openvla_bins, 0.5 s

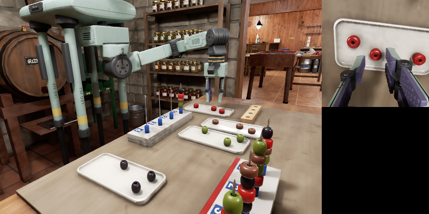R 228 -38 852, 3 96 29, -88 -11 47, 32. Base. Camera 291, -3 -96 -29

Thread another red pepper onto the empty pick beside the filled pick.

128 131 129 128 128 128 68 128 128 128
